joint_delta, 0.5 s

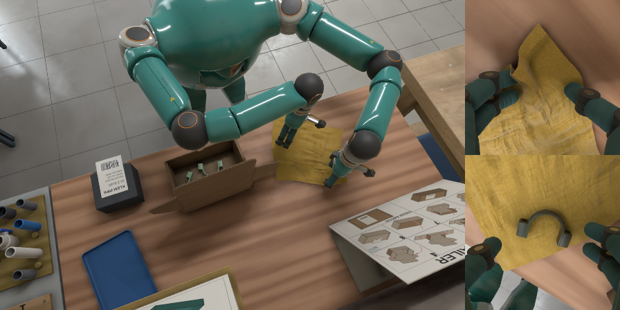R joints 131 22 -73 90 -83 92 -36, 408 134 840, 1 1 -100, 68 -74 0, 83, tips 0 -51 146, 12 49 147, -12 50 147. L joints 102 63 -55 91 -94 100 0, 574 215 796, 0 0 -100, 63 -77 0, 44, tips 0 31 144, 12 -29 145, -12 -32 145. Torso joints 305. Base. Camera 715 -179 1646, -33 13 -93, 33 94 1

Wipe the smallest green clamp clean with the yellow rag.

R478495476508478476604501t500500500i500500500m500500500 L487499497497494484495503t500503501i500499501m500500501 B500500500
